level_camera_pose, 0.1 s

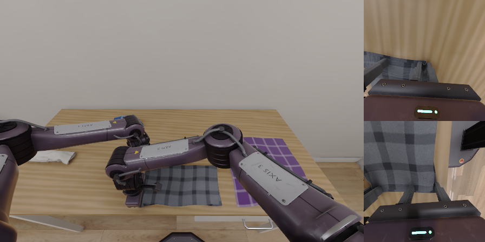R -170 644 181, 0 100 2, 1 2 -100, 54. L -170 644 314, 0 100 0, -1 0 100, 14. Base. Head 0 45. Camera 1478, 0 71 70, 100 0 0
R457661295500600502501502400054 L458661329500600500499500600014 B500500500 E500500

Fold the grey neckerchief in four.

R458662295500600503501503400054 L458661328500600500499500600012
